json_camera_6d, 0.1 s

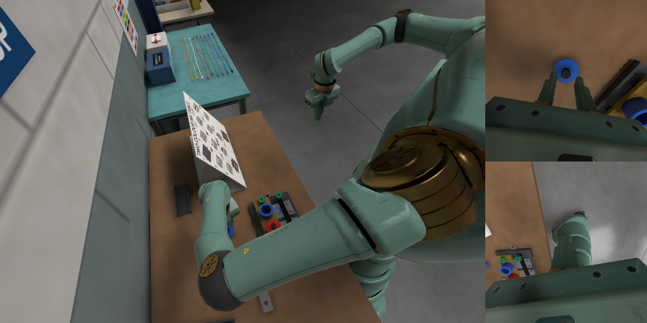R 287 -172 866, 10 64 76, 90 -38 21, 0. L -60 231 807, 10 65 76, 85 -44 27, 30. Base. Camera 806, -10 -65 -76
{"right": {"position": [0.287, -0.172, 0.866], "rotation": [-0.423, -0.665, 0.616, 0.901, -0.380, 0.209], "gripper": 0.000}, "left": {"position": [-0.060, 0.231, 0.807], "rotation": [-0.511, -0.619, 0.596, 0.854, -0.444, 0.272], "gripper": 0.030}, "base": [0.000, 0.000, 0.000]}

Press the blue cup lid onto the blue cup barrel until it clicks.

{"right": {"position": [0.287, -0.172, 0.866], "rotation": [-0.423, -0.665, 0.616, 0.901, -0.380, 0.209], "gripper": 0.000}, "left": {"position": [-0.060, 0.232, 0.808], "rotation": [-0.512, -0.621, 0.593, 0.854, -0.442, 0.275], "gripper": 0.030}, "base": [0.000, 0.000, 0.000]}
